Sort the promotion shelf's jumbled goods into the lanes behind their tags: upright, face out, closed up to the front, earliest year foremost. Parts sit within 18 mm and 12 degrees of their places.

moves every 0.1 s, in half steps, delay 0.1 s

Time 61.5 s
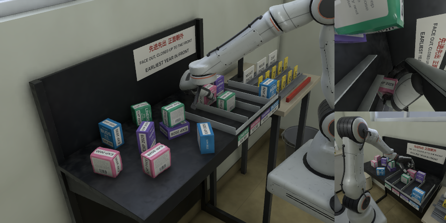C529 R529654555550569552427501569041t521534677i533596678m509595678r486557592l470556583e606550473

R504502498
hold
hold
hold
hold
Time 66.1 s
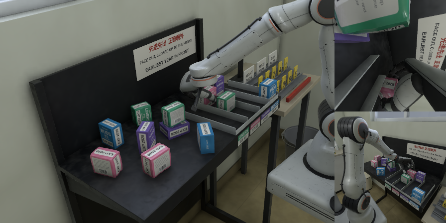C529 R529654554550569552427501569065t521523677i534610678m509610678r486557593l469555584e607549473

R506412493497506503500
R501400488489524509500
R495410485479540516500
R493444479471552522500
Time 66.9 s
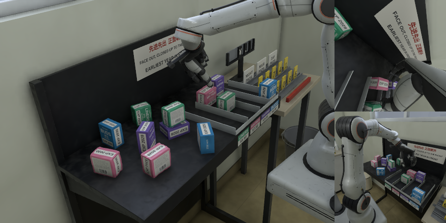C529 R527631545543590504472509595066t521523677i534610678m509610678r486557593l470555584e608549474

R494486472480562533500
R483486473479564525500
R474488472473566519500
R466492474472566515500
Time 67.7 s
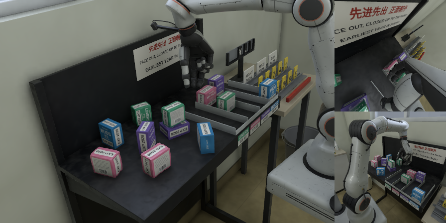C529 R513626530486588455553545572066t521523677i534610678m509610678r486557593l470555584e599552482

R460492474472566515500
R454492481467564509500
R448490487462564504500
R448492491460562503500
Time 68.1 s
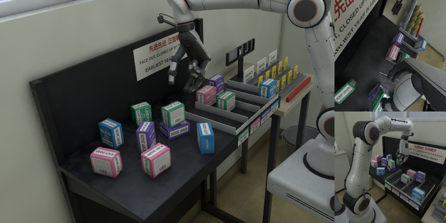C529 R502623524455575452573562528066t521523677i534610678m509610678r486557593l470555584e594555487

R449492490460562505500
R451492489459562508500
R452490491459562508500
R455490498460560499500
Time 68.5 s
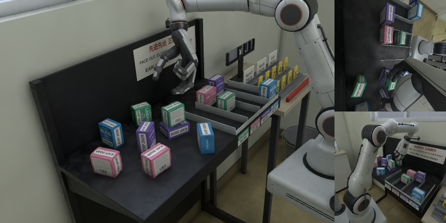C529 R488621522432560459572564474066t521523677i534610678m509610678r486557593l470555584e592558492

R456488505456556491500
R456488514450552488500
R459490516448548491500
R459492521445546501500
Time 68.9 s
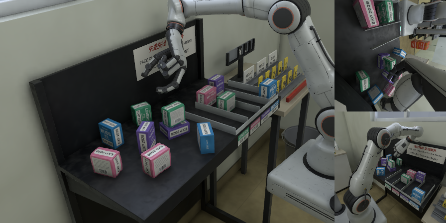C529 R477618524422555470557541429066t521523677i534610678m509610678r486557593l470555584e587563499

R460502518445544510500
R465536516454538519500
R475570512467530519500
R488592508484516514500
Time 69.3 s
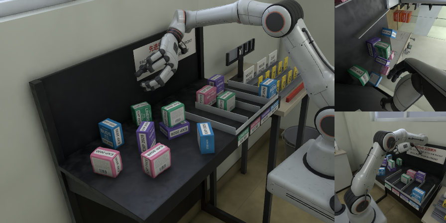C529 R468621528411540477530513405066t521523677i534610678m509610678r486557593l470555584e586565504

R499586503
R504554500
hold
R504498500
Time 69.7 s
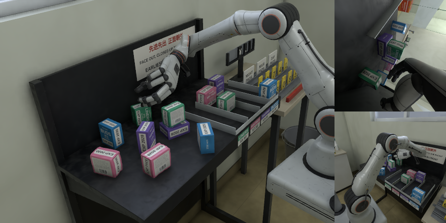C529 R467635529409535479526510404066t521523677i534610678m509610678r486557593l470555584e585567506

hold
hold
R499526498499500498500
R494554496t500495500i500504500m500504500
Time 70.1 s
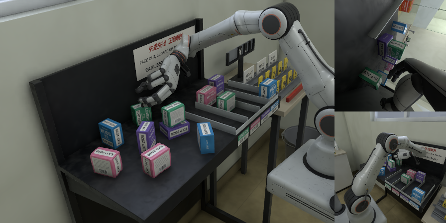C529 R467637529409536480526510404066t521523677i534610678m509610678r486557593l470555584e584568507

R496570495
R501564497
R504548500t500499500
R504532500
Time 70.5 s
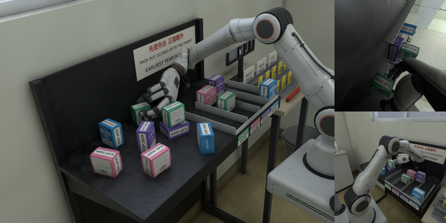C529 R466651529409536479526510404074t521518677i534614678m509614678r486557593l470555584e581572510

R504514498
hold
hold
hold
hold
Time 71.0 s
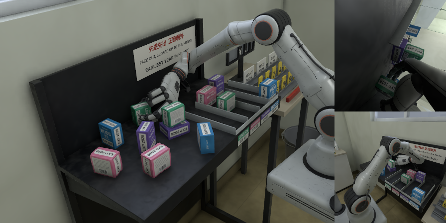C529 R466653529409536480526510404074t521518677i534614678m509614678r486557593l470555584e580573510

hold
R503496501
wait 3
Rt500506500i500494500m500494500
Rt500512500i500489500m500489500
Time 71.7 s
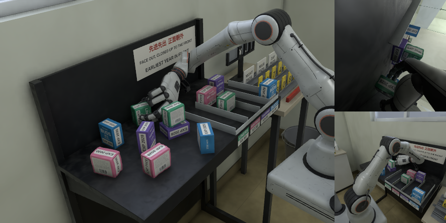C529 R466653529409536480526510404071t521520677i534612678m509613678r486557593l470555584e580573510

Rt500512500i500488500m500488500
Rt500511500i500489500m500489500
Rt500503500i500495500m500495500
Rt500504500i500496500m500496500
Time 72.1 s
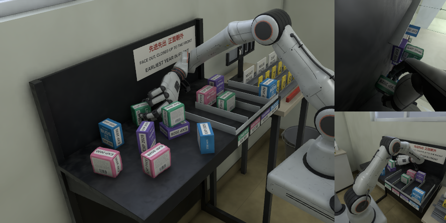C529 R466653529409536480526510404044t521533677i534598678m509599678r486557593l470555584e580573510

Rt500501500i500499500m500499500
Rt500506499i500497500m500496499r500500499l501501499
Rt501510498i500494499m500494498r500500496l501501496
Rt501511498i499494499
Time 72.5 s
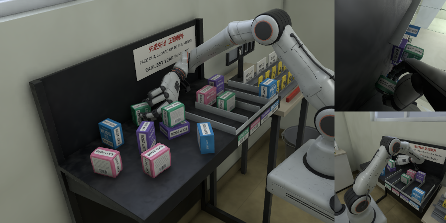C529 R466653529409536480526510404038t521537676i534596678m509596678r486557592l470556583e580573510

R504476500501500497500t500507499m500495499r500500496l501501496
R507440501502498495500t500503499r500500496l501501497
R515410509510494484500t500501500i500498500m500497500r500500496l500501497
R529406520523490463500t500501500m500498500r500501496l500501497
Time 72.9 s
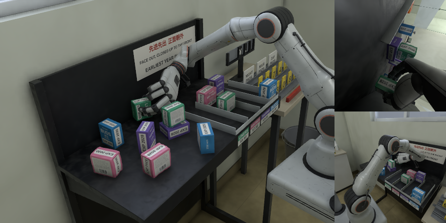C529 R468642529412542479528511405034t522539676i533594678m509594678r486557586l470557578e583569507

R538426526531486448500t500501500m500499500r499502498l500500499
R542456529536486444500r499501501l500499501
R546484528538486443500t500501500r500500503l500499503
R552492518539486445500i500499500r500500504l501499503
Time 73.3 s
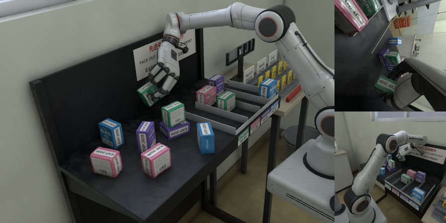C529 R478634536437576486544521413035t521537676i533594678m509594678r486558586l469557578e580570505

R561494508541486446500t500501500r500500503l501499503
R578494493546486446500r500500503
R596494480549486443500l500500502
R609494468551486444500r500499502
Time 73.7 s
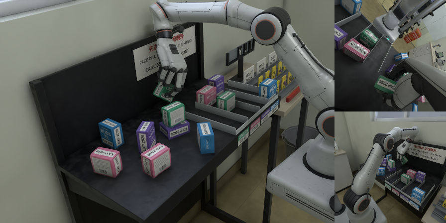C529 R496634536471595510562527427036t521536677i533594678m509594678r486558590l470556581e578567496

R611498465550486446500
R607500464547486450500l501500501
R590502472540490458500r500500501
R552502483521496475500
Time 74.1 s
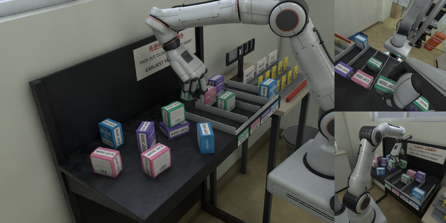C529 R519633531499591542578527444036t521536677i533594678m509594678r486557592l470556583e586558482

R520502495506500489500
hold
hold
hold
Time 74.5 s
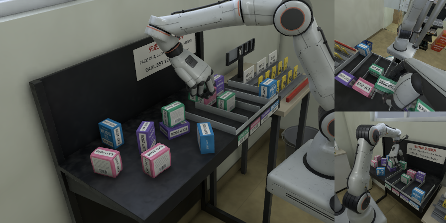C529 R521634531503589545579525445037t521536677i533594678m509594678r486557592l470556583e586558481

R504498498
hold
R504500498
hold
hold
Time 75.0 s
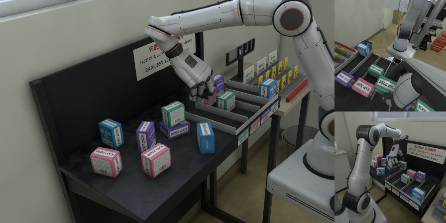C529 R521634531503589545579525445036t521536677i533594678m509594678r486557592l470556583e586558481

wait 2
R506500499
R518516487500502496500
R531530477499504489500
R537538470499504489500
R536536473499504489500
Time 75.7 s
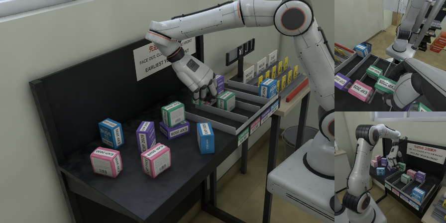C529 R526639527508589545580521443036t521536677i533594678m509594678r486557592l470556583e587557480

R523522483
hold
hold
hold
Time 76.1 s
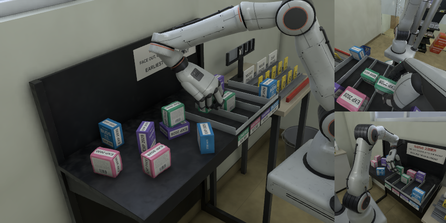C529 R529643524512589545580518442036t521536677i533594678m509594678r486557592l470556583e587557480

hold
hold
hold
R503498501
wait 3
R488498512501502502500
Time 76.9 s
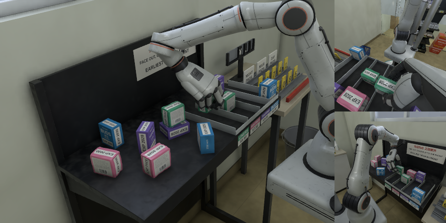C529 R529643524512589544579518442036t521536677i533594678m509594678r486557592l470556583e587557480

R474496525500502504500
R468498532501502506500
R471498529502502505500
R481498517
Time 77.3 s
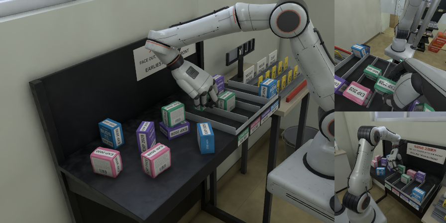C529 R524643530511589544578520441036t521536677i533594678m509594678r486557592l470556583e582560483

R496498506501500502500
hold
R504496498
hold
